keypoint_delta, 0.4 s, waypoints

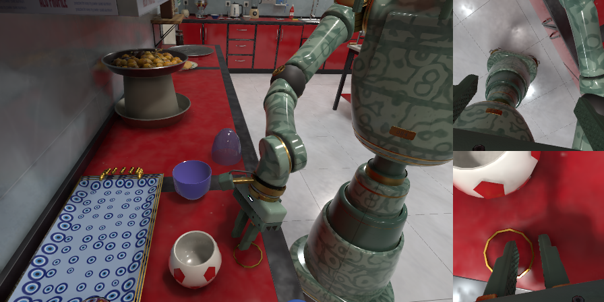R 45 450 353, -31 94 -16, -44 1 90, 24. L 269 21 455, 0 100 0, -77 0 64, 110. Camera 475, 2 55 84, 100 -3 0

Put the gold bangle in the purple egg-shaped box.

R500515500499499501499499501 L500500500
